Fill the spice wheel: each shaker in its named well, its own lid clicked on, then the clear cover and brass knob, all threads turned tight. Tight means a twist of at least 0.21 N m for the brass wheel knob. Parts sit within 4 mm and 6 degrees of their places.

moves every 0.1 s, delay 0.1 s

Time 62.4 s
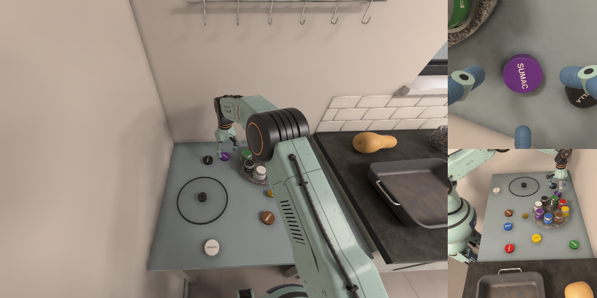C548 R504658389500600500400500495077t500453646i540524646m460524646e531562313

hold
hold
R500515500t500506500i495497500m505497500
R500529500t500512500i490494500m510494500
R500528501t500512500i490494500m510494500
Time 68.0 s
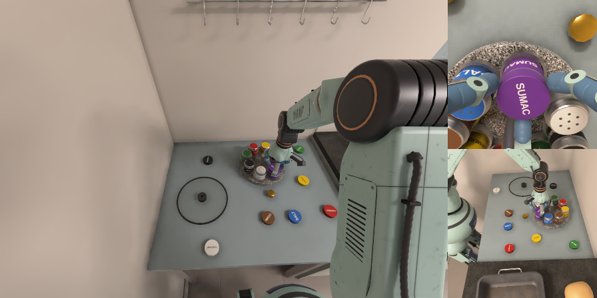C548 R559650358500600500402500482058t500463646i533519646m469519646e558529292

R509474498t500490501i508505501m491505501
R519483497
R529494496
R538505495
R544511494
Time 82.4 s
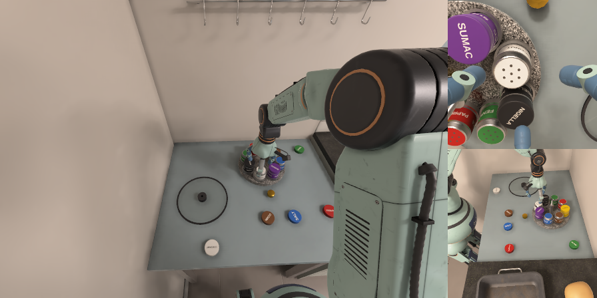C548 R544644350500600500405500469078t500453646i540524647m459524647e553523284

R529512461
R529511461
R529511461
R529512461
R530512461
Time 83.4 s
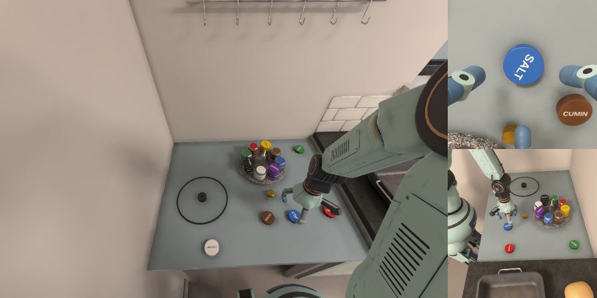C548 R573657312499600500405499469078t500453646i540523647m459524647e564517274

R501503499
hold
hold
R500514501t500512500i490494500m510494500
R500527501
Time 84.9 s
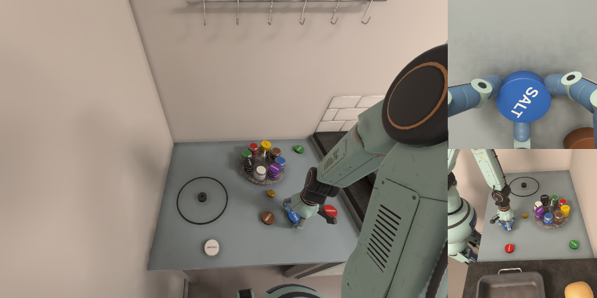C548 R574667311500600500405500469043t500471645i526516646m474515645e566522282

R499463514500497500500
R497465526500496500500
R497472537500495500500
R497481545500494500500
R496488549500493500500
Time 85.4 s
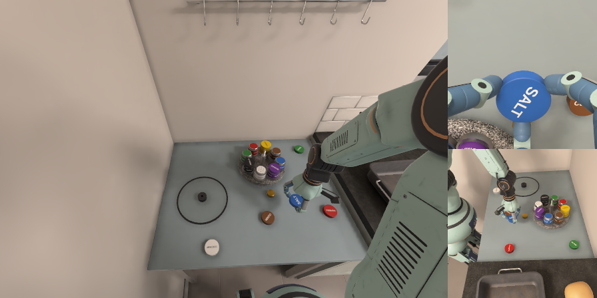C548 R573650325500600500407500462043t500471645i526516646m474515645e563518276

R496491550500493500500
R496492549500494500500
R496491549500494501500
R496491549501494501500
R496494548501495500500m536481477
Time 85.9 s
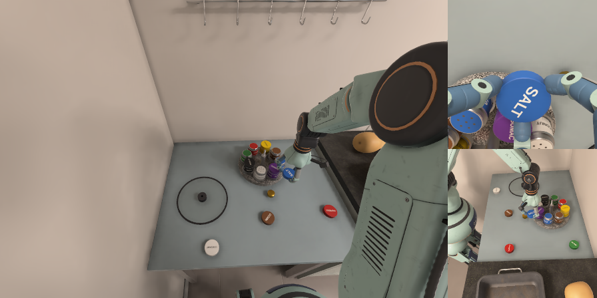C548 R571645352499600499413499451043t500471645i526516646m474515645e562526289

R497497542500497500500
R498502531501498500500
R499506519
R499505508
hold
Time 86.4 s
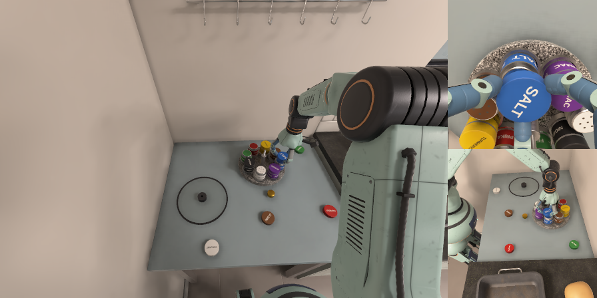C548 R569645370500600499415499447043t500471645i526515646m474515645e562534298

hold
hold
hold
R500507500
R500514500
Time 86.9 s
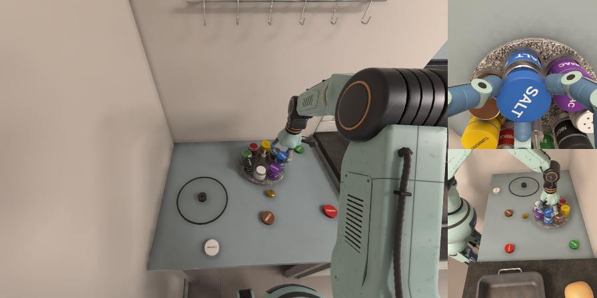C548 R569646370500600500415500447043t500471645i526515646m474515645e562535298

R500516500
R500514501
R500514500
R500514500
R500515500i465477477
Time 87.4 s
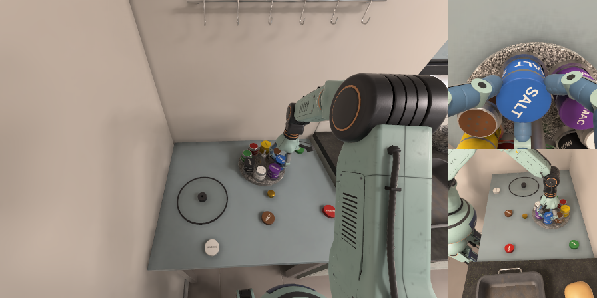C548 R569653370500600500415500447043t500471645i526515645m474515645e562538301

R500517500i464479477m535479478
hold
R500514500
R500505500
R500497500
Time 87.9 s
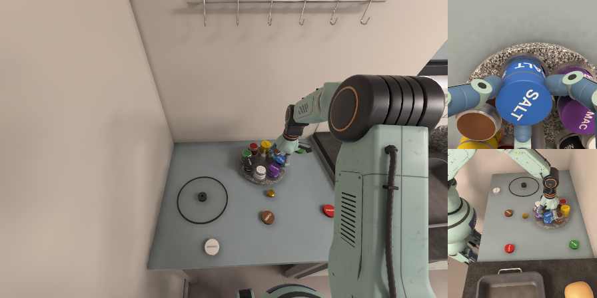C548 R569654371500600500415500447043t500471645i526516644m475515645e562538302

R500497500
R500498500
hold
hold
Rt500522491i472483485m529485485
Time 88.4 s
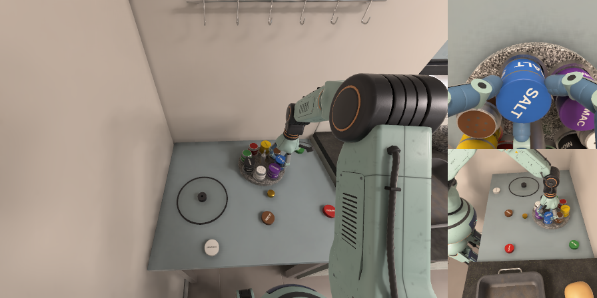C548 R569653370500600500415500447043t500471645i526516645m474514645e562537301

Rt500508498i490494497m511494497
Rt500499500i501500500m499500500
R500499500500501500500t500497500i502502500m498501500
R500492500t500496500i503502500m496502500
R501483499500502500500t500485500i513507500m487508500
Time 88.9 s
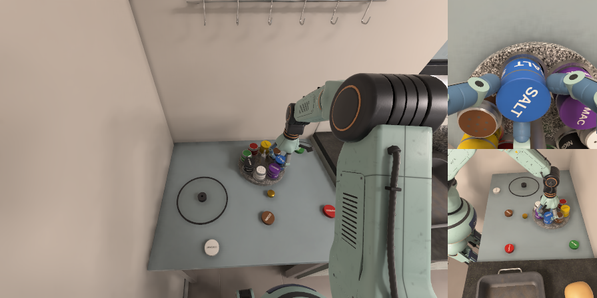C548 R569651370500600500415500448050t500467645i529518646m471516646e562537300

R505475494500504500500t500486501i512506501
R510472487499507500500m492505501
R517478478499509500500
R524490470500511500500i501500500m499501500
R528502465500514500500
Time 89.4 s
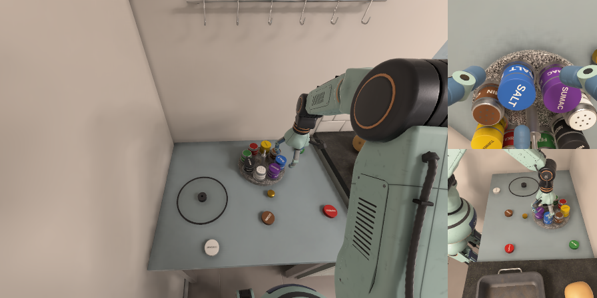C548 R576640361500600500408500460077t500454646i540524646m459523647e565528290

R530510462500516500500
R530513462499517500500
R530513462499518499500
R530514462499517499500
R530514463500517500500
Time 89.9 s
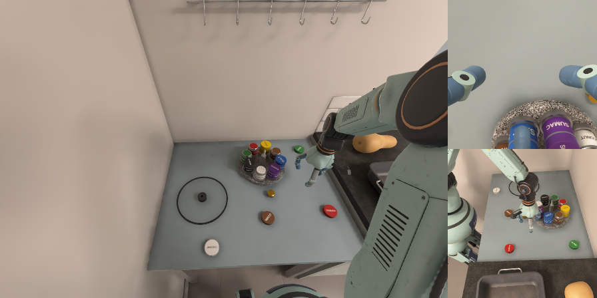C548 R593646340500600500400500491077t500453646i541523646m459523646e571523282

R530514462500516500500
R530514463499515499500
R529516464499513499500
R526517467500510499500
R518516476500506500500
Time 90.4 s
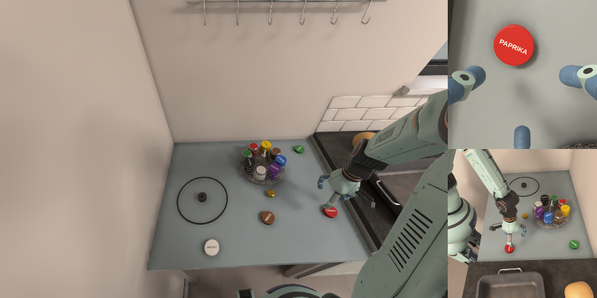C548 R609655321500600500402500518077t500453646i541523646m459523646e579522278

R511514486500504500500
R505508494
hold
hold
hold
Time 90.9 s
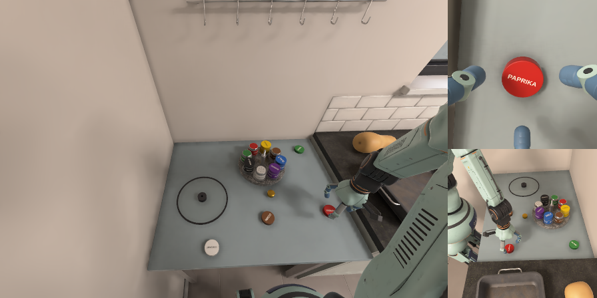C548 R612658317500600500402500521077t500453646i541523646m459523646e582523279

R500515501t500512500i490494500m510494500
R499528502
R499527502t500512500i490494500m510494500
R500519501t500511500i490494500m510494500
R500510499t500504499i494497499m506497499
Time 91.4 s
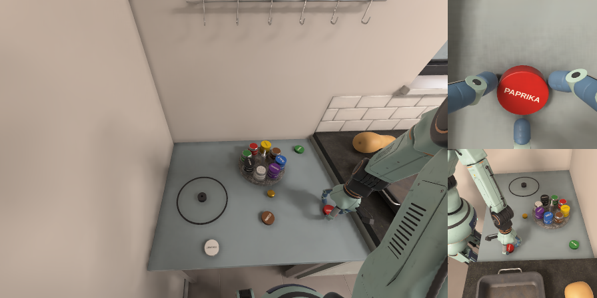C548 R611669317500600500402500521049t500469647i529517647m471516647e586529285

Rt500514495i482490493m518490493
Rt500525489i470482483m531483483
Rt500530484i463479476m537479476
R500500500t500529485m536480477
R499492501i464479477
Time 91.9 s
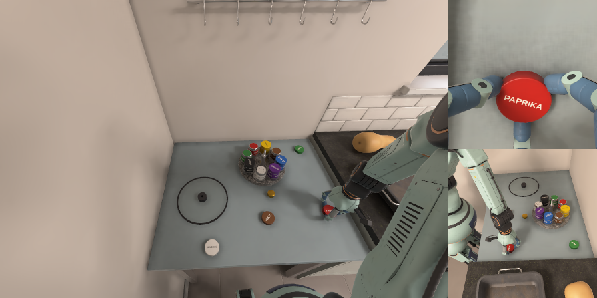C548 R611670317500600500402500521043t500472645i527516645m474515645e586530286

R497483503500501500500t500528486i464478477
R489475512500503500500
R479470522500504500500
R472472530500506500500
R469478533500507500500
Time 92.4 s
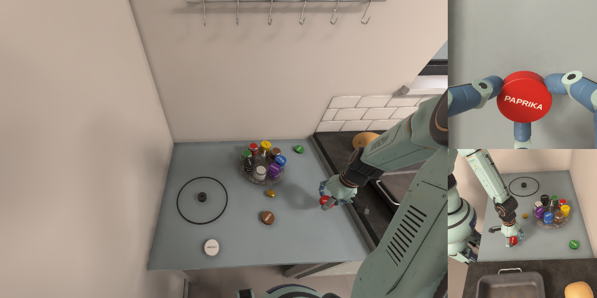C548 R603657326500600500404500527043t500472645i527516645m474515645e577524281

R467481536500508500500
R466483537500508500500
R465484537500509501500
R465485537500510501500
R466485537500510501500
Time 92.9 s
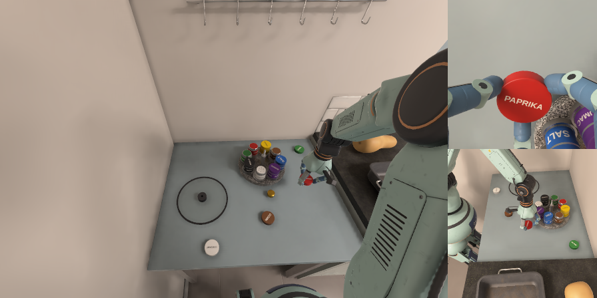C548 R585647345500600500410501543043t500472645i527516645m474515645e568524285

R465485537501510501500
R465486536501510500500
R466486536500510500500
R466485537500511501500
R466485538501510501500
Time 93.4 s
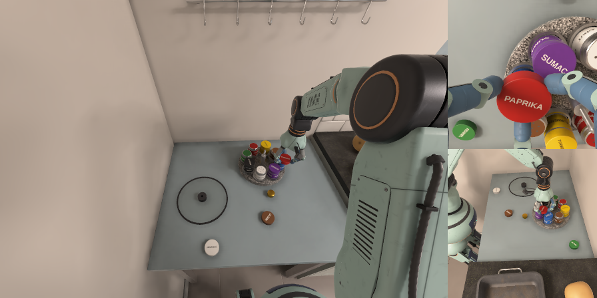C548 R565639366500600499420501560043t500472645i527516645m474515645e560529293

R465486537501509500500
R465488537501509500500
R466494537501508501500
R467503535500507501500
R473515529500506500500
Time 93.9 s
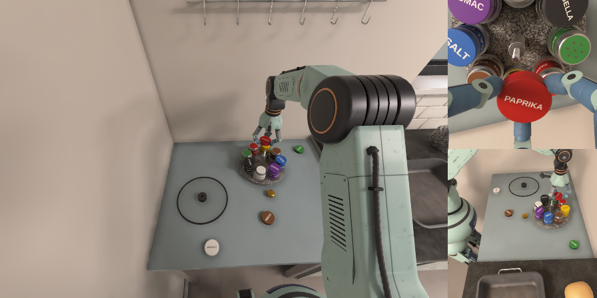C548 R546635386500600500430500572043t500472645i527516645m474515645e552542305

R480525522501504500500
R489525512501502500500
R496521505501502500500
R499512501
hold
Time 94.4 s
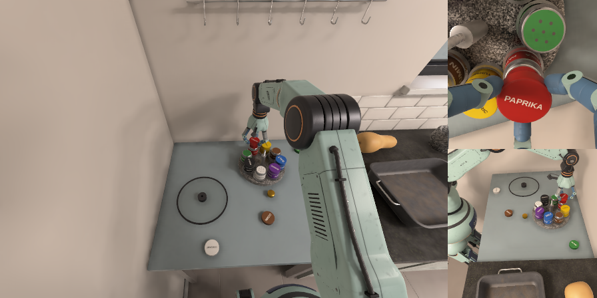C548 R540646392501600500434500575043t500472645i527516645m474515645e549552311

hold
hold
R501506500
R502513500
R501516500
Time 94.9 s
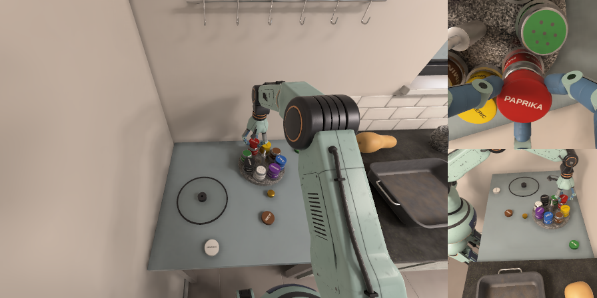C548 R540648392501600500434500575043t500472645i527516645m474515645e549553312

R500515500
R500514500
R500513500
R500514500
R500516500
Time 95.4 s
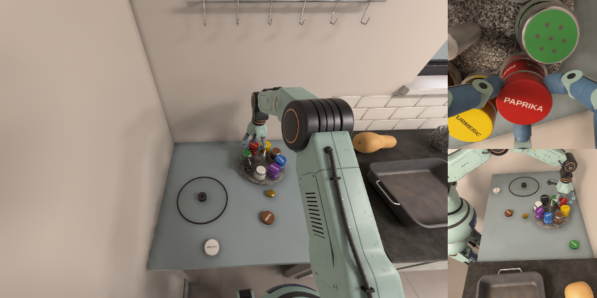C548 R540654393500600501434499575043t500472645i527515645m474515645e549555314

R500515500
R500513500
R500505500499500500500
R500496500
R500495500
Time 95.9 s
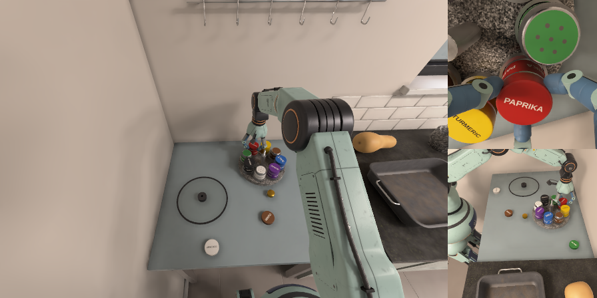C548 R540653392500600500434500575043t500472645i527515645m474515645e549555313

hold
R500498500
hold
Rt500522491i471484485m527484486
R500501500t500508498i489494497m510494497
R500502500500499500500t500499500i501500500m499500500
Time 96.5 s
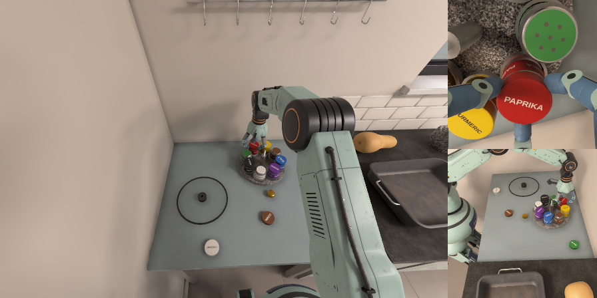C548 R540652392500600500434500575044t500472645i527515646m474515645e549554313

R500502500t500497500i502501500m498501500
R500500500t500496500i504502500m496502500
R500492499t500484500i513507500m487507500
R499481498i511507500m487507500
R497468494500499500500t500490500m491505500
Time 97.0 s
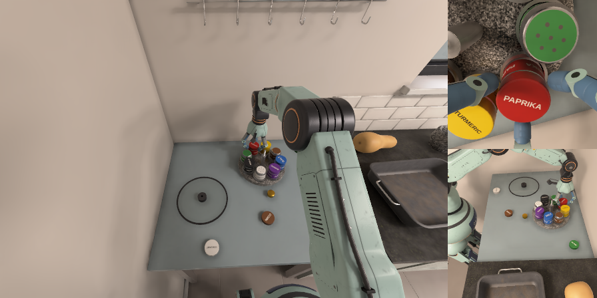C548 R540650392500600500434500575065t500459646i536520646m465520646e549552311

R494461487t500497501m497502501
R489464475500499500500t500499501
R485474463i500500501
R481486457499499500500
R479497453
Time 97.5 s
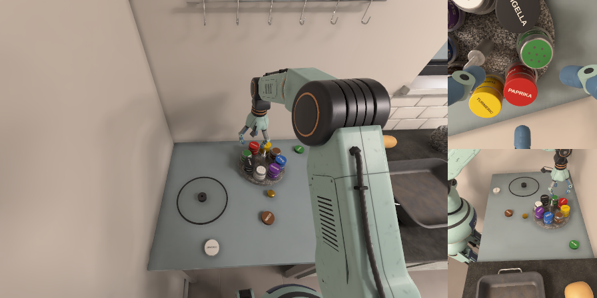C548 R535633379500600501432499574078t500453647i541524646m460524647e547535298

R479505452499499500500
R479509452499498500500
R479512452
R478512452499499501500
R479512453499498501500
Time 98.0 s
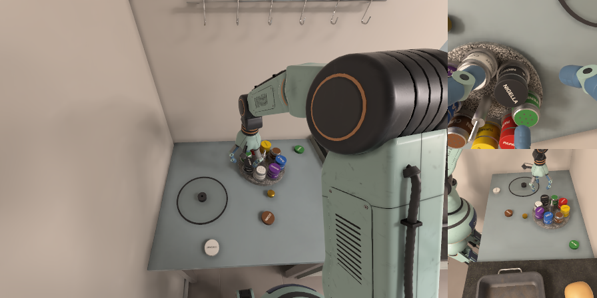C548 R523637352500600500431500572077t500453647i541523647m460523647e544523283

R479512453500498500500
R479512453
R479512452499498500500
R479512453
R479512454
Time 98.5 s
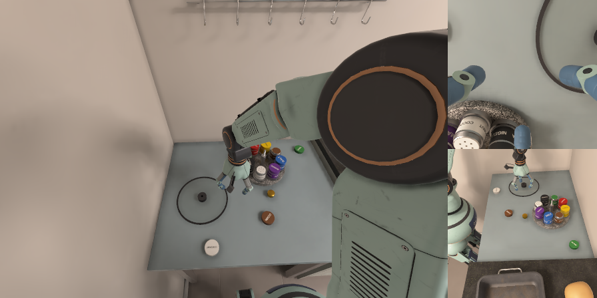C548 R512644326500600501428500569077t500453647i541523647m460523647e540518272

R479512453499499501500
R478512452499498501500
R479513452
R479514453499499500500
R479515455
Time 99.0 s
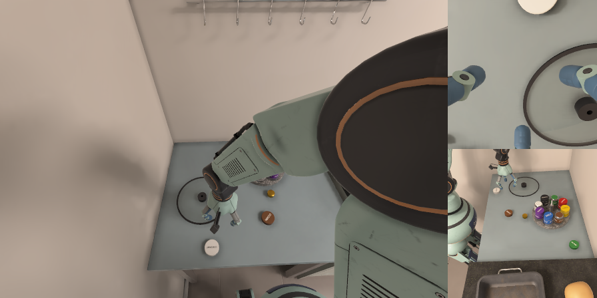C548 R501651300500600500427500568077t500453647i541523647m460523647e535516265

R481515458500499501500
R486514469
R492513482
R496508492
R499503498499500500500
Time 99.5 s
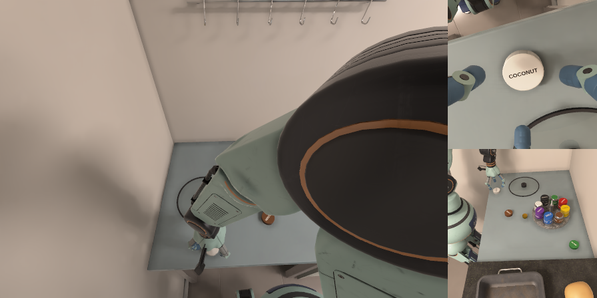C548 R494658283500600501426500567077t500453647i541523647m460523647e527517264

R500500500
hold
R500502500t500506500i495497500m505497500
R500514500t500512500i490494500m510494500
R500526500t500512500i489494500m510494500
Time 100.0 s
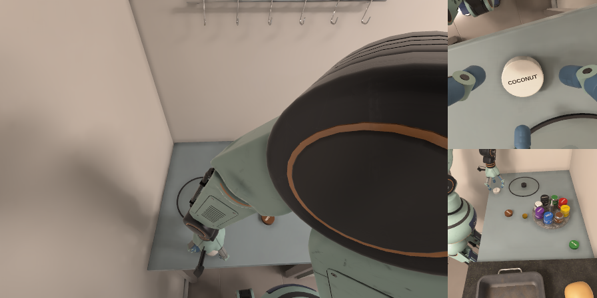C548 R493659283500600500426500567071t500457647i538522647m462522647e525519266

R499526501t500512500i489494500m511494500
R499518501t500504499i495497499m505497499
R500509500t500514495i483490493m518490493
R501503499t500525490i470483484m530483484
Rt500532485i463478476m537478476
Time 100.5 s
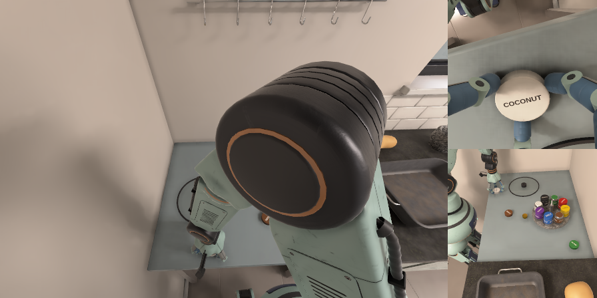C548 R493669283500600500426500567045t500470646i527516646m474516646e519524271

hold
R500500500
R501494502
R503488505
R510484514
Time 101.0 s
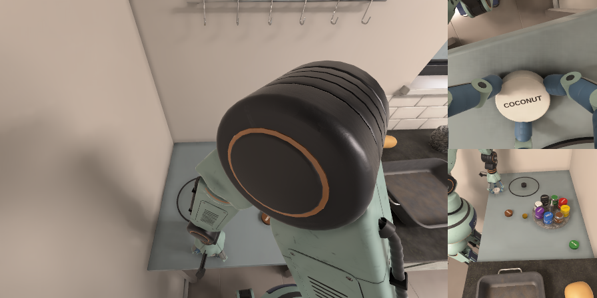C548 R494667283500600500426500567043t500471646i526515646m474516646e521522269

R518483524500501500500
R524484533500503500500
R527485539500503500500
R529486541500503500500
R529487541500504499500
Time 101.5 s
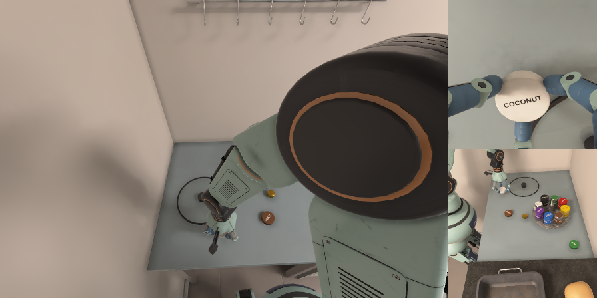C548 R505659300499600499428500570043t500471646i526515646m474516646e534519271

R529487542500504499500
R529488541501504499500
R529488540501504499500m535477477
R529488541501504499500
R529488541501504499500
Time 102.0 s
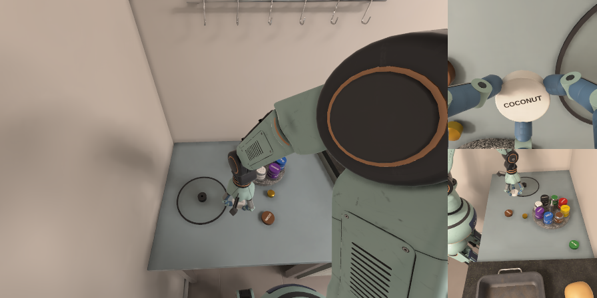C548 R521652322500600499434500575043t500471646i526515646m474516646e543519276

R529488542500504499500
R529489541500504500500
R529489541501503500500
R528491539501503499500
R525493536
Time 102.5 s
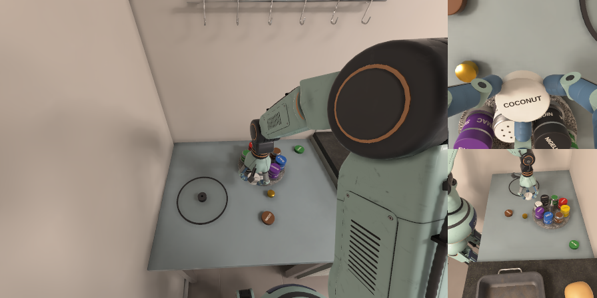C548 R537645345499600499439500579043t500471646i526515646m474516646e549523285

R519499527500501499500
R512504517500501500500
R505504507
R501501502
hold
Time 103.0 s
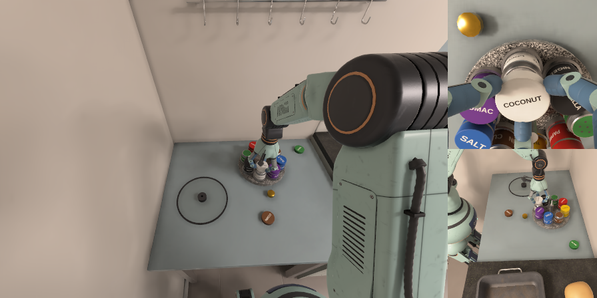C548 R544646356500600499441501581043t500471646i526515646m474516646e552527290

hold
R500507499
R501513499
R501514500
R500514500t500530485m535476477
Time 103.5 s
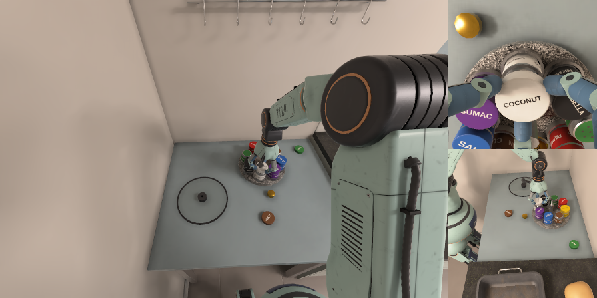C548 R544649356500600499441500581043t500471646i526515646m474516646e551529292

R500514500
R500514500
R500515500i466477478
R500517500i465478477m537479476
R500515500500500500500
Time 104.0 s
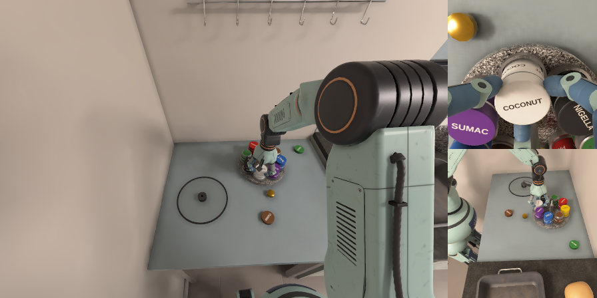C548 R544654357500600500441500581043t500471645i525515645m474515645e551531295

R500513500
R500504500
R500496500
R500495500
hold
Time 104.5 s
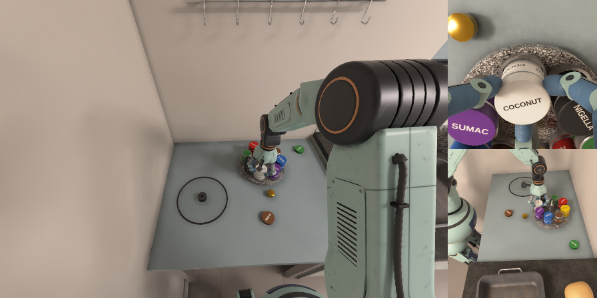C548 R544652356500600500441500581043t500471645i526515645m475516645e551530293

hold
hold
R500501501t500523490i471484484m528482485
R500503500500499500500t500508498i489494497m510493497
R500503500t500499500i501500500m499500500
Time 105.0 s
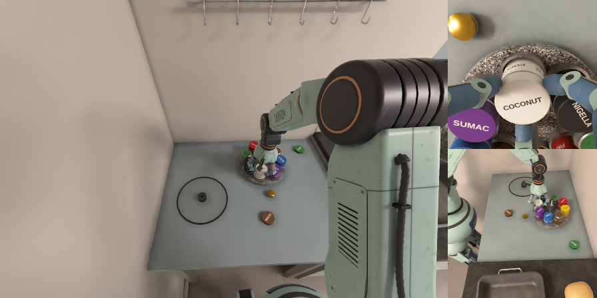C548 R544652356500600500441500581044t500471645i526515645m474516645e551530293

R500500500t500497500i503501500m498502500
R500492500t500495500i504502500m497502500
R500483499t500484500i513508500m488507500
R501477494500499500500m488506500
R501477487t500491500i509505500
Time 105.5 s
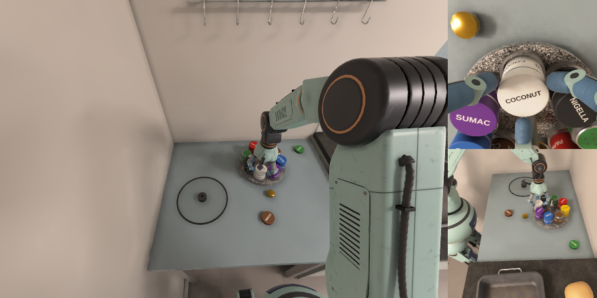C548 R544648355500600500440500580065t500458646i535520646m466521646e552527289

R501486475500499500500t500498501
R502499464
R503509455499498500500t500500501
R503515451499498500500
R502517451500498500500
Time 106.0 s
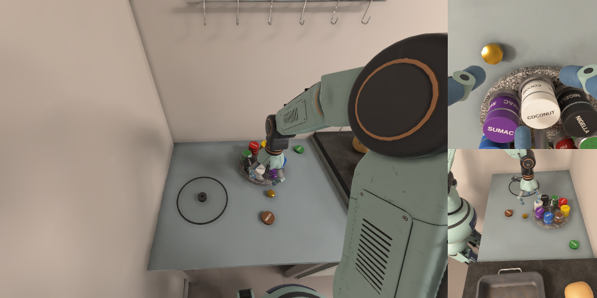C548 R546646337500600500438500578077t500453647i541523646m460524646e553519277

R502517451500498500500
R503518453499498500500
R503519457
R502517470500499500500
R501515483
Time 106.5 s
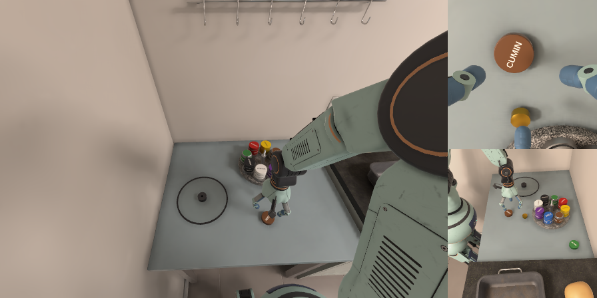C548 R547655312500600500436500576078t500453647i541523646m460524646e553516272

R500509493
hold
R500500500
hold
R500503500t500506500i495497501m505497501
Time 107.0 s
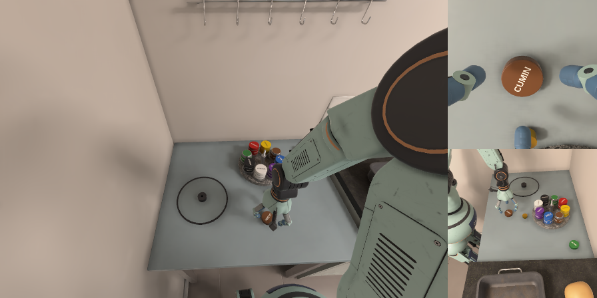C548 R547658309500600500435500576078t500453647i541523646m460524646e553517273

R500515500t500512500i490494501m510494501
R501527500t500512499i490494500m510494500
R501526501t500513500i489494500m510493500
R500519501t500505500i491495500m509494500
R500510499t500505500i495498500m504497500
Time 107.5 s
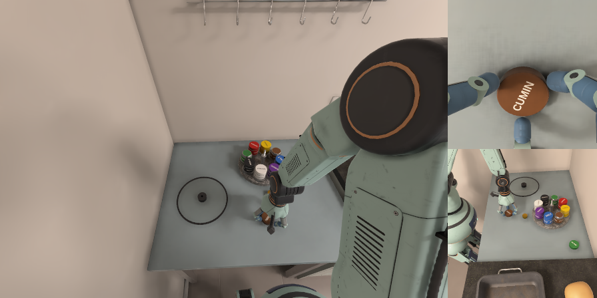C548 R548669310500600500435500576048t500469647i528516647m472516647e551523284

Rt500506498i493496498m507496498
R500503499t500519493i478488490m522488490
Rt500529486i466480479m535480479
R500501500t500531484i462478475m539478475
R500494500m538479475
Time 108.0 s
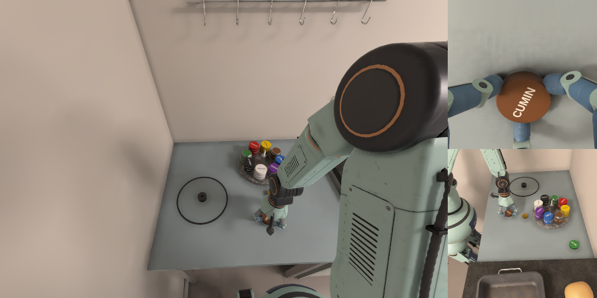C548 R547669310500600500435500576043t500472646i526515646m473515646e551523284

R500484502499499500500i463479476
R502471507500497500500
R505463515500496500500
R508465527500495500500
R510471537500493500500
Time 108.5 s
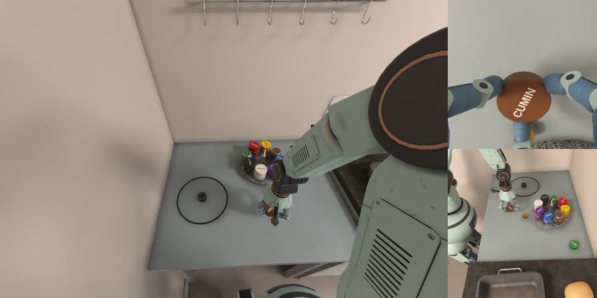C548 R549654317500600500431500572043t500472646i526515646m473515646e554516273

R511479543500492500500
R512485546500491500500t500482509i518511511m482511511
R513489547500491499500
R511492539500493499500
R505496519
